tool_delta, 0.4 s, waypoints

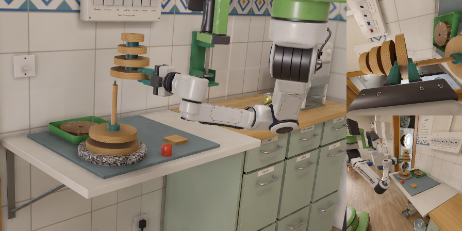R -82 285 1542, -74 0 67, 0 100 0, 21. Base. Camera 586, 2 26 97, 100 -7 0

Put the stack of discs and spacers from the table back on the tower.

R447503519501500500479 B500500500
